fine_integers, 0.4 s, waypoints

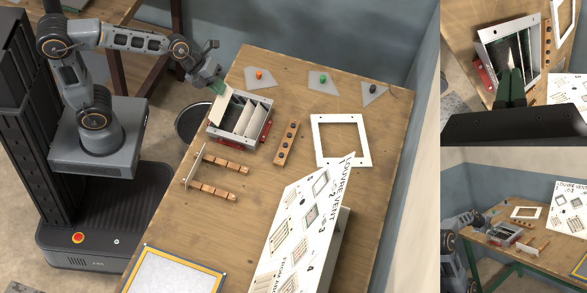R 456 46 107, 67 -12 -73, 71 -19 68, 1. Base. Camera 566 -1068 1386, -6 57 -82, 99 11 1
45601,4638,10706,19691,15408,6549,82,0,0,0

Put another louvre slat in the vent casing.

45581,5765,9310,19404,15270,6821,0,-14,2,-3
